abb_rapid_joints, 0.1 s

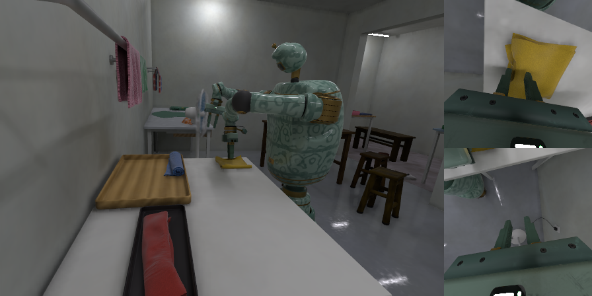R joints 95 73 -77 130 124 -109 0, 409 -298 153, 17 7 -98, 98 1 17, 26. L joints 102 -17 -109 86 129 -101 -47, 338 -100 27, 0 24 -97, -1 97 24, 28. Torso joints 298. Base. Camera 661 1030 386, -23 -94 -26, -97 22 6
T_ROB_R: MoveAbsJ [94.6,73.4,-76.5,129.7,123.8,-108.6,0.3], vmax, fine, tool0;
T_ROB_R: g_MoveTo 26.2;
T_ROB_L: MoveAbsJ [102.2,-17.5,-109.0,85.7,129.3,-101.3,-47.1], vmax, fine, tool0;
T_ROB_L: g_MoveTo 27.7;
Set_torso [297.7];
Set_base [0.0,0.0,0.0];

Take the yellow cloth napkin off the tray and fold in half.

T_ROB_L: MoveAbsJ [100.9,-15.2,-107.0,87.7,125.0,-98.0,-48.1], vmax, fine, tool0;
Set_base [0.0,-0.1,0.0];
